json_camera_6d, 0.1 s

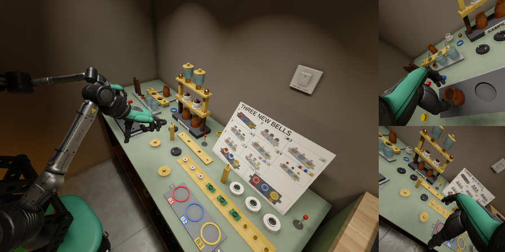R -170 27 615, -5 78 62, 76 -37 53, 96, tips 15 -12 123, 24 105 124, 6 106 125, -10 40 66, -22 39 59. L -424 -149 1041, -3 78 63, -62 48 -62, 43, tips 15 -17 124, 23 -74 125, 6 -75 125, -10 -42 57, -22 -42 51. Base. Camera 1443, 4 -78 -62
{"right": {"position": [-0.170, 0.027, 0.615], "rotation": [-0.644, -0.506, 0.575, 0.763, -0.370, 0.529], "gripper": 0.096, "thumb": [0.015, -0.012, 0.123], "index": [0.024, 0.105, 0.124], "middle": [0.006, 0.106, 0.125], "ring": [-0.010, 0.040, 0.066], "little": [-0.022, 0.039, 0.059]}, "left": {"position": [-0.424, -0.149, 1.041], "rotation": [0.783, 0.412, -0.466, -0.622, 0.478, -0.620], "gripper": 0.043, "thumb": [0.015, -0.017, 0.124], "index": [0.023, -0.074, 0.125], "middle": [0.006, -0.075, 0.125], "ring": [-0.010, -0.042, 0.057], "little": [-0.022, -0.042, 0.051]}, "base": [0.000, 0.000, 0.000]}

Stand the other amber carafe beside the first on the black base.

{"right": {"position": [-0.170, 0.027, 0.615], "rotation": [-0.644, -0.506, 0.575, 0.763, -0.371, 0.529], "gripper": 0.096, "thumb": [0.015, -0.012, 0.123], "index": [0.023, 0.106, 0.124], "middle": [0.006, 0.106, 0.125], "ring": [-0.010, 0.040, 0.066], "little": [-0.022, 0.039, 0.059]}, "left": {"position": [-0.437, -0.192, 1.021], "rotation": [0.782, 0.413, -0.466, -0.622, 0.476, -0.622], "gripper": 0.057, "thumb": [0.015, -0.010, 0.124], "index": [0.024, -0.082, 0.125], "middle": [0.006, -0.082, 0.125], "ring": [-0.010, -0.041, 0.061], "little": [-0.022, -0.041, 0.055]}, "base": [0.000, 0.000, 0.000]}
